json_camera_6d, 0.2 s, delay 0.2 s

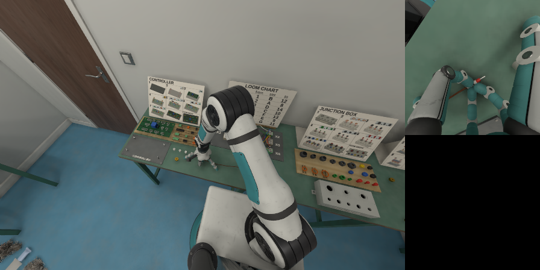R 2 164 982, 0 55 84, 35 -78 51, 5, tips 0 -11 132, 112 -36 129, 7 8 133, -7 8 133, -110 -35 132. Base. Camera 1760, 0 -55 -83
{"arm": {"position": [0.002, 0.164, 0.982], "rotation": [-0.936, -0.294, 0.193, 0.352, -0.784, 0.511], "gripper": 0.005, "thumb": [0.000, -0.011, 0.132], "index": [0.112, -0.036, 0.129], "middle": [0.007, 0.008, 0.133], "ring": [-0.007, 0.008, 0.133], "little": [-0.110, -0.035, 0.132]}, "base": [0.000, 0.000, 0.000]}

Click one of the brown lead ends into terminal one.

{"arm": {"position": [0.004, 0.150, 0.962], "rotation": [-0.923, -0.320, 0.212, 0.384, -0.773, 0.505], "gripper": 0.000, "thumb": [0.000, -0.007, 0.130], "index": [0.103, -0.033, 0.137], "middle": [0.004, 0.006, 0.131], "ring": [-0.004, 0.005, 0.130], "little": [-0.103, -0.033, 0.138]}, "base": [0.000, 0.000, 0.000]}
